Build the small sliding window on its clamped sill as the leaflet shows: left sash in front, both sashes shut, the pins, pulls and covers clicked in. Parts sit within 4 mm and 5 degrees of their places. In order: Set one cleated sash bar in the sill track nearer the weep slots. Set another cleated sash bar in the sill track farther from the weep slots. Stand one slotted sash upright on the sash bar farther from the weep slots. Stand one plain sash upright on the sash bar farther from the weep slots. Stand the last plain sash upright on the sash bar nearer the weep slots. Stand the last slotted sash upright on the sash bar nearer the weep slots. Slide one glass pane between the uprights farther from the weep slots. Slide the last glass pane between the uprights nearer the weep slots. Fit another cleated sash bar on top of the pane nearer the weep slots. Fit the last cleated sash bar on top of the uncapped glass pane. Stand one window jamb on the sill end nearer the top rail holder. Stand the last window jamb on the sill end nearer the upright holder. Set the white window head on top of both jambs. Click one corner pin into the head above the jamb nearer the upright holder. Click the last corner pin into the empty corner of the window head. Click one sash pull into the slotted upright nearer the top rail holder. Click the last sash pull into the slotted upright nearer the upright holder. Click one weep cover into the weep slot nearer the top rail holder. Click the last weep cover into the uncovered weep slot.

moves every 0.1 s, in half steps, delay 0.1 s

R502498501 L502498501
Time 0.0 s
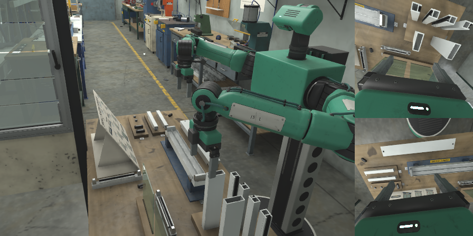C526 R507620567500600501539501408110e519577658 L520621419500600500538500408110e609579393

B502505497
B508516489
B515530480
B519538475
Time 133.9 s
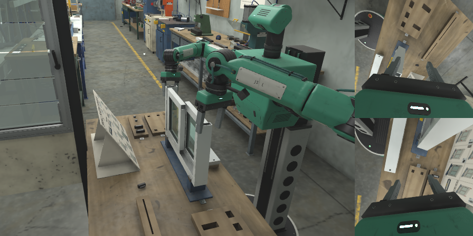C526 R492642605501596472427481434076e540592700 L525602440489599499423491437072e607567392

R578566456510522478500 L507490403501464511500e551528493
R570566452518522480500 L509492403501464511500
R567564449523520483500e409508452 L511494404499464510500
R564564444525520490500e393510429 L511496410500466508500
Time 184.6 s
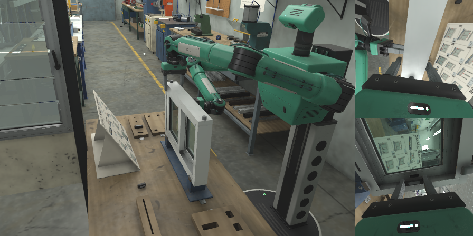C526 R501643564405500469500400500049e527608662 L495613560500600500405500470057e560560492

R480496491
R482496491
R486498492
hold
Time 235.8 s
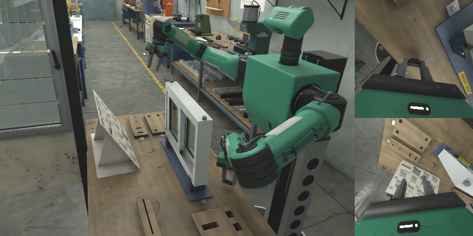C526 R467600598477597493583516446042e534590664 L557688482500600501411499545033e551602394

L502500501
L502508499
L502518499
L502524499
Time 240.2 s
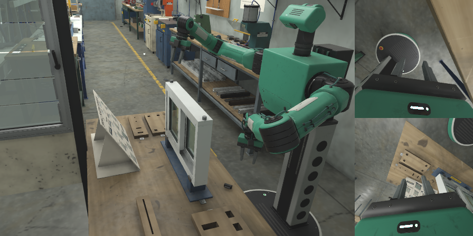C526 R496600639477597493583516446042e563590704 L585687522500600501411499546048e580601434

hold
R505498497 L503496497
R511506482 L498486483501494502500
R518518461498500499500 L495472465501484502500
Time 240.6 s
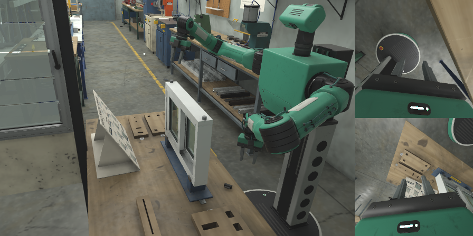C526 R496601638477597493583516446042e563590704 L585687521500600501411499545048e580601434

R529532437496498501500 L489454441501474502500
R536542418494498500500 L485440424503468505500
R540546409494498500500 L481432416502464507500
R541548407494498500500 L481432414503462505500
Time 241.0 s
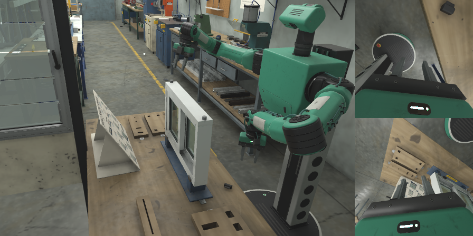C526 R501608624477597489583514447042e561591702 L582677508496600502404496527048e593594422

R540550409494498500500 L481432414503462505500
R540550409494498500506e459510468 L483432413503462505500
R541548407494496500500e454512461 L485430413503462505500
R541546407494496500500e450514454 L485430413503462505500
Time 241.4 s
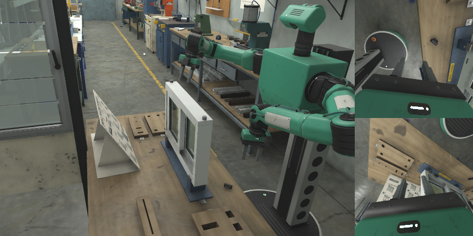C526 R509619605476596485584513447042e554593697 L578662490492600503400492499048e617585408

R540548409494498500500e450518454 L485430413502462507500
R540550409494498500500 L487430414502462507500
R540550409494498500500 L489430415501462504500
R540548409494498500500 L487428414501462504500
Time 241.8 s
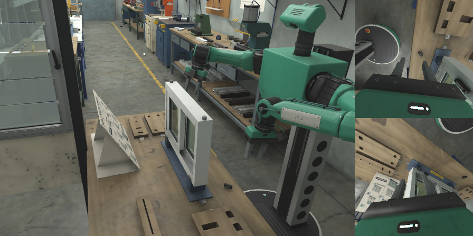C526 R518630585476595480585511448048e543597687 L575647471487599503405488471048e641581402

R538550411494498500500 L487428414503462505500
R540550411494496500500 L489428416503462505500
R540548411494496500500 L489428416503462505500
R540548411494498500500e459534413 L489428415500462506500
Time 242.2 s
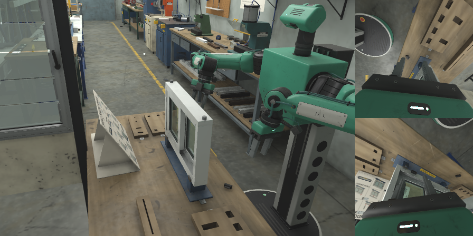C526 R526641566476594476586509450048e532604672 L572632453483599501417486445048e657582401

R538550409494498500500e463536412 L489428415500462506500e530494504
R540548409494498500500e469542411 L489428416503462505500
R540548411494498500500e476544409 L489426416503462505500
R539550413494498500500e482544411 L489428416501464504500
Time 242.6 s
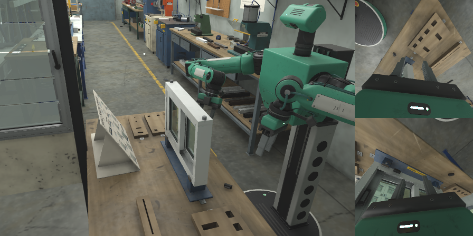C526 R534651546477593472587507451048e524612653 L569617435480598498436485424048e665582401

R539550413494498500500e488544410 L490430421501464504500
R540548411492498500500e497546410 L490434427501466504500
R540548411492496500500e502544412 L492448444501474504500
R539548413494496500500e506542413 L495464464499482504500
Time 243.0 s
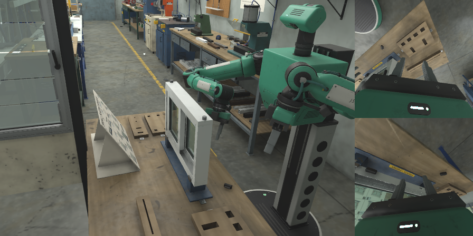C526 R542662527477592467587504452048e522622633 L567603418478597494458485411048e666580401

R539550413494498500500e511540412 L498482483
R540548411494498500500
R540548411494498500500 L501498502500500500500
R537548413491498502500
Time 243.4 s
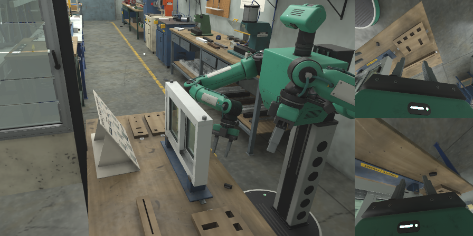C526 R550673507478590463588503453048e524630614 L566600414477597493463484408048e665579401

R536546416491498502500
R534542424494498500500
R526530441e522518446
R516520461496498501500e515510465
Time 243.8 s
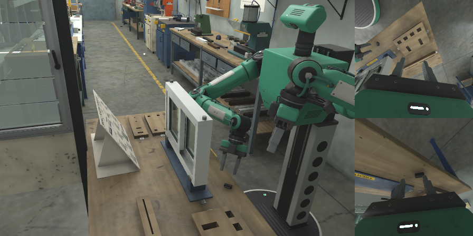C526 R557683490478589459589501454048e530638598 L566600414477597493463484408048e665579401

R509508482e506504483
hold
L503496505
hold
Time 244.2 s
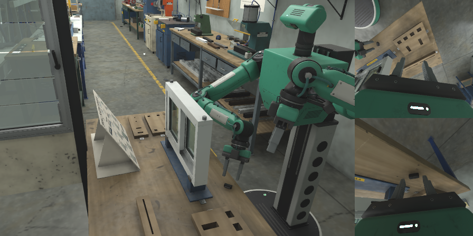C526 R559685486478588458589501455048e532640593 L566600414477597493463484408048e665579401

hold
hold
R499498504 L501498504
R498498506 L500498506
L500496506
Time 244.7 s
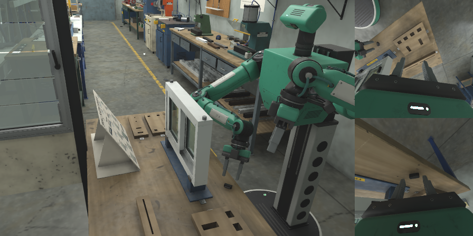C526 R559685486478588458589501455048e532640593 L567600414477597493463485408048e665579401

hold
hold
hold
R498514493501498498500
R496530484
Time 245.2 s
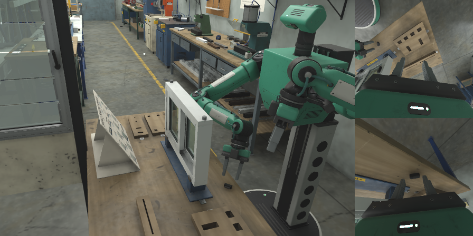C526 R559685486478588458589501455048e532640594 L566600415477597493463484408048e665579401

R494538482
R493534486500498500500
R496520493
hold
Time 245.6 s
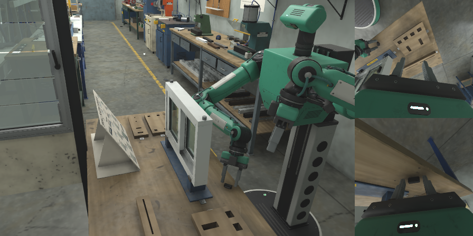C526 R557692483479588458590500456048e534642592 L566600414477597493463485408048e665579401

hold
R501498504500500500476
hold
hold
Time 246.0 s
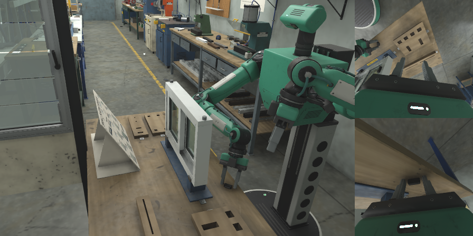C526 R557693482479588458590500457035e534643592 L566600415477597493463484408048e665579401

hold
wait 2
R501480502
R499462502500502500500
R497460503500508500500
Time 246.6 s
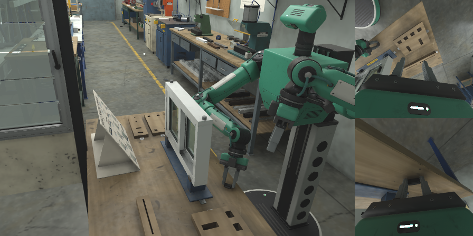C526 R557692482479588458590500457033e534642592 L566600415477597493463485408048e665579401

R492468506500514500500
R480472511499524502500e497490495
R469470517499534502500e497490495
R462470519500538500500e499494498
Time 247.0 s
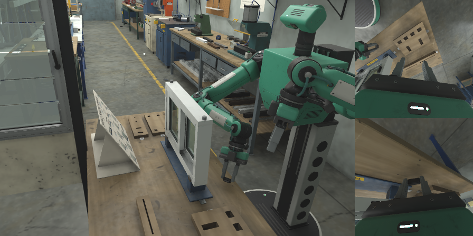C526 R555685483475588460585500447033e533640591 L566600415477597493463485408048e665579401

R461474521500538500500e499498498
R459478522500540500500e499498498
R457478524500540500500
R456482526500538500500
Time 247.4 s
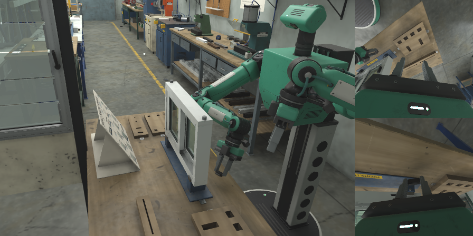C526 R546680487465588469567500426033e532639591 L566600415477597493463485408048e665579401

R458488526499538502500
R458494524501538502500
R460496520502534501500
R469498515500526500500
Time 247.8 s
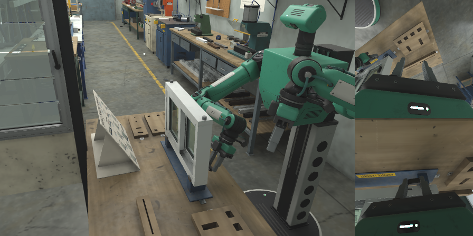C526 R537677492457588480543500410033e533640591 L566600415477597493463484408048e665579401

R479498511500516500500
R490498506500508500500
R497498503
hold
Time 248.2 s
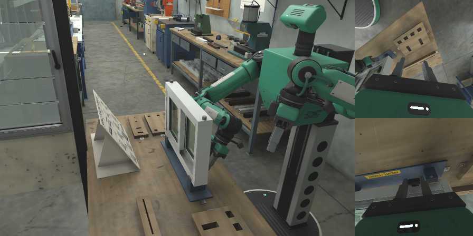C526 R531677494455588486531501405033e533640591 L566600415477597493463484408048e665579401

hold
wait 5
R492498500
R484498498
R482498497
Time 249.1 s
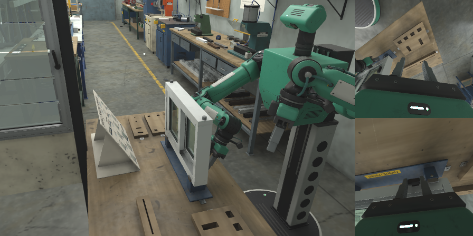C526 R530677494455588486531501405033e533640591 L567600415477597493463484408048e665579401

R485498496498498501500
Re496492499
R498498501
hold
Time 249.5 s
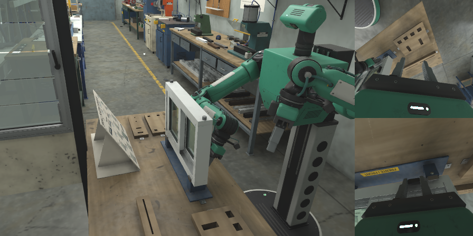C526 R527677493455588485531500405033e532639591 L566600415477597493463484408048e665579401

hold
R494498500
R486498498
R481496495
R475496493
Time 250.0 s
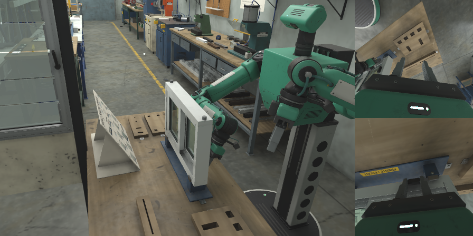C526 R527677493456588485532500405033e532639591 L567600415477597493463484408048e665579401

R474498495
R476498496
R484498498
R492498500
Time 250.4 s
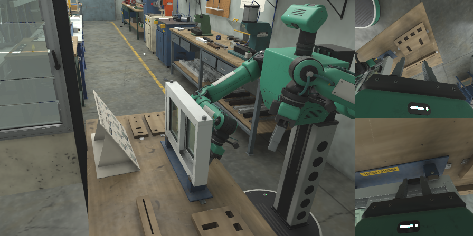C526 R527677493457589486532500405033e532638591 L567600415477597493463484408048e665579401

R501498502
R507498506
hold
R507496504 L505496505
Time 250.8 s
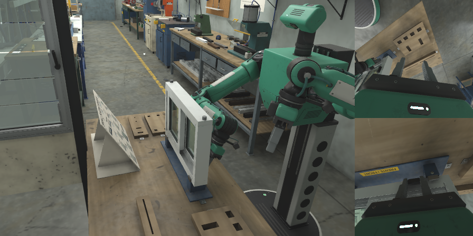C526 R527677493455588485532500405033e532639591 L566600414477597493463485408048e664579401

R507496504500502500500
hold
hold
R505496503
R503496503500502500510
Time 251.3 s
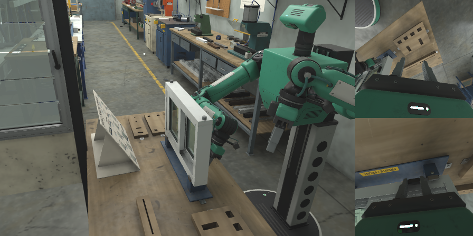C526 R527677493455588485532500405033e532639591 L566600415477597493463485408048e665579401

R503496503500502500509
hold
R501498502499500502500
R499500502
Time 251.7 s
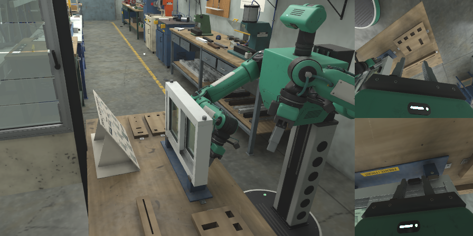C526 R527677493455588486531500405042e533639591 L567600415477597493463484408048e665579401

hold
hold
hold
R514490508
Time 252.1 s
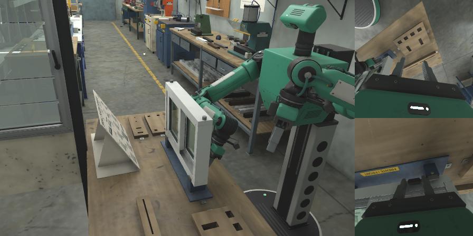C526 R527677493455588486531500405042e532639591 L566600415477597493463485408048e665579401

R527480515
R539468531e493494511
R547460548e491492520
R546454562
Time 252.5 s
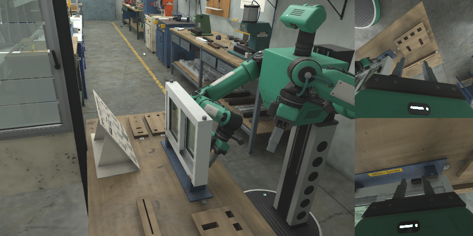C526 R533673497455588485531500405042e532639592 L566600415477597493463485408048e665579401

R542452569e481480534
R532454568e468454537
R525460562e462434534
R518470550e468434527
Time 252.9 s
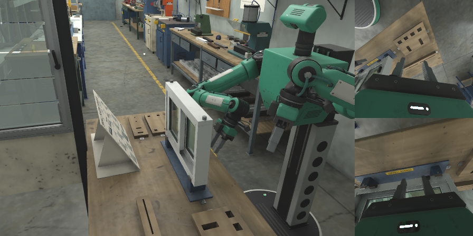C526 R541663510455588485531500405042e528634600 L566600415477597493463484408048e665579401

R511480536e477446519
Re487468509
R502496507
hold
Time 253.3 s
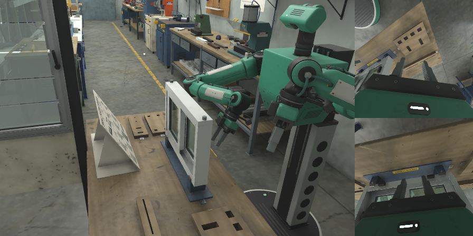C526 R543660516455588485531500405042e522623604 L566600415477597493463484408048e665579401

hold
hold
hold
hold
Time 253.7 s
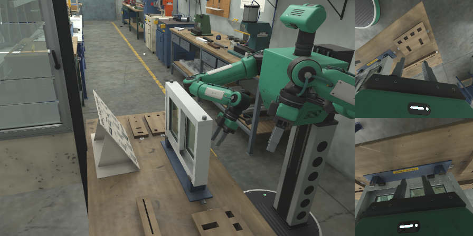C526 R543660516455588485531500405042e522623604 L566600415477597493463484408048e665579401

hold
hold
hold
hold
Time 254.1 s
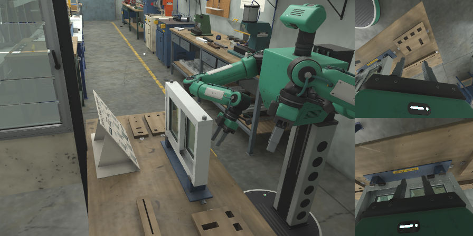C526 R543660516455588485531500405042e522623604 L566600415477597493463484408048e665579401

done
